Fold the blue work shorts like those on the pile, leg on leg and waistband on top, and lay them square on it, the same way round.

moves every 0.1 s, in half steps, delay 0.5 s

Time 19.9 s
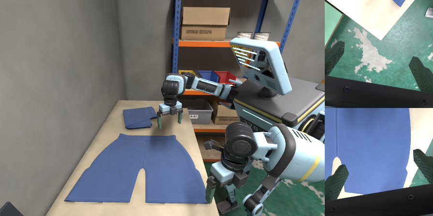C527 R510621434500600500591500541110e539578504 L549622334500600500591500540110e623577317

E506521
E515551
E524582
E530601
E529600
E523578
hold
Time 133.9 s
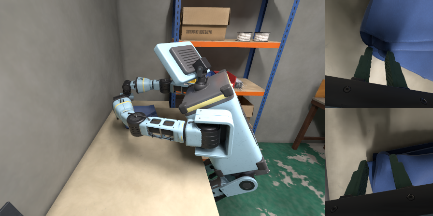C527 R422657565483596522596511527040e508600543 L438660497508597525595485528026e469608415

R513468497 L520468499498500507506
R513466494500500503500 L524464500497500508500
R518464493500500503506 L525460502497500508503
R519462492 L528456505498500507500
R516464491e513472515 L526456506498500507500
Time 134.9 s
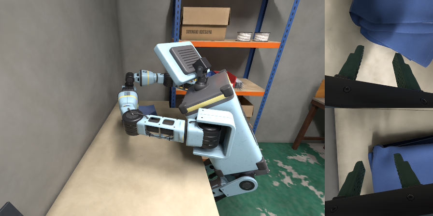C527 R428639563480596521595514527050e516590556 L448643495494598520596500528049e466598409

R496506501502500499500
R491514502504500499500
R489520502506500498500
R487522503509500498497
R485526505509500498500
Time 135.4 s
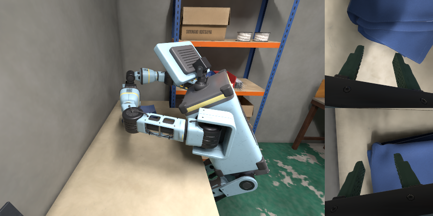C527 R428638563480596521595514527050e516589556 L448642495494598520596500528049e466598409

R484528503509500498500
R486530502509502498500
R489532502510502497497
R490532503511500498500
R493534504510500499500
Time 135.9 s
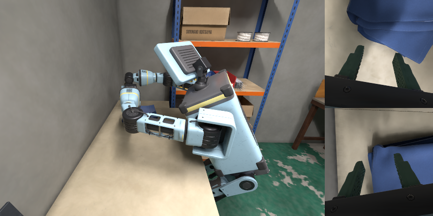C527 R425643564482595527595510528047e512592551 L448642495494598520596500528049e466598409

R496534501506500498500
R494532500503500497500
R496530498
R497528500503500500496
R498524501
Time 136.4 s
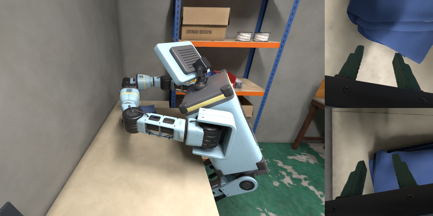C527 R422651565484592535596506528044e508597544 L448642495494598520596500528049e466598409

R500520500502500499500
R500512500
hold
hold
R500506500500500500488
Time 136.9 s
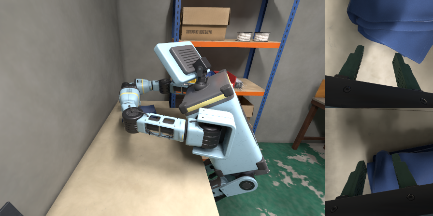C527 R421660565485592537596504528040e506602540 L448642495494598520596500528049e466598409

hold
hold
hold
R499504498500500500490
R499504498500500500490
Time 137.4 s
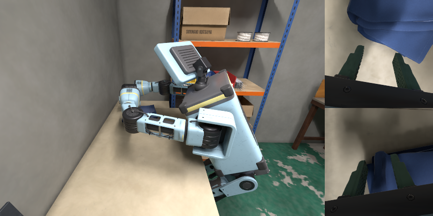C527 R421661565486591538596503528034e505603538 L448642495494598520596500528049e466598409

R499504498498500501497
hold
hold
hold
R500504500500500500492
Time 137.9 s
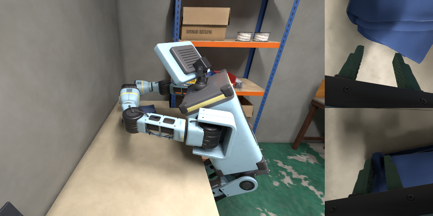C527 R421661565486591539596503528017e505603538 L448642495494598520596500528049e466598409

R500504500500500500492
R500504500499500498494
R500504500499500498494
hold
hold
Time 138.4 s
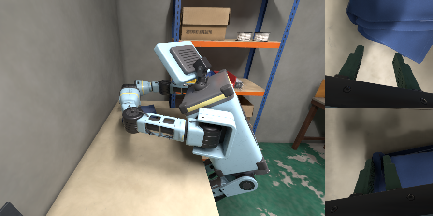C527 R421661565485591538596504528011e506603539 L448642495494598520596500528049e466598409

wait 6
R500504497498500501500
R499500496
R496498493500500503500
R497498490498500504500
R495498491498498504490
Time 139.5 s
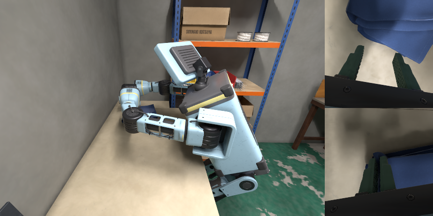C527 R421661565486591538596503528006e505603538 L448642495494598520596500528049e466598409

R494498490498500507500
R492500488498500507500
R491500489498500507500
R492502491498500507500
R493502492497500505500
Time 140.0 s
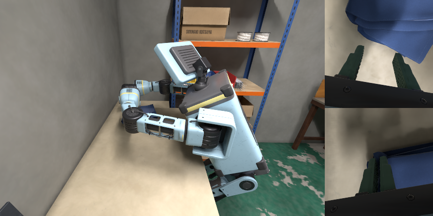C527 R421660563483591537596506528005e506602541 L448642495494598520596500528049e466598409

R493502492498500504500
R493504492498500504500
hold
hold
hold
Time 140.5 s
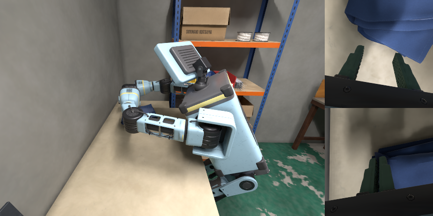C527 R419660561478591536595512528004e508602543 L448642495494598520596500528049e466598409

R501502502500500497500
R503502503
R501502504500502497500
R502502506
R504502505500500497510
hold
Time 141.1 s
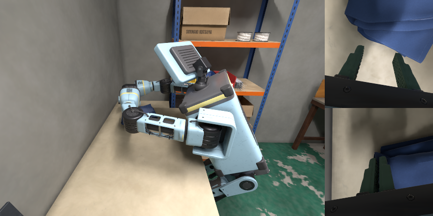C527 R418660560477591536595513528004e507602543 L448642495494598520596500528049e466598409

hold
hold
R501502502502500499510
R501500502
R501498502500500500506
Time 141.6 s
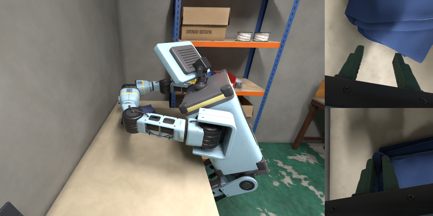C527 R419660561479591536595511528014e507602542 L448642495494598520596500528049e466598409

hold
R500498500500500500504
R502490499
R503480500
R506470500e509476513
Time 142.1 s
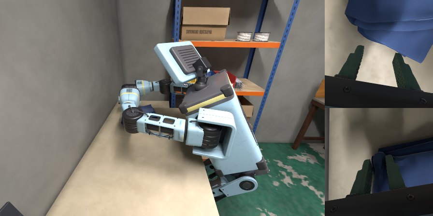C527 R419660561479591536595511528030e507602542 L448642495494598520596500528049e466598409

R507466499e510472515
R509464498500500503500
R511464498
R511462498498500504500
R510466497
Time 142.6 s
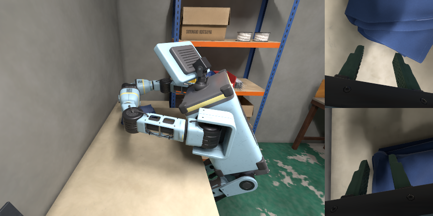C527 R420656561479591536595511528034e508599544 L448642495494598520596500528049e466598409

R510470497
R510478497498500501500
R506488498
hold
hold
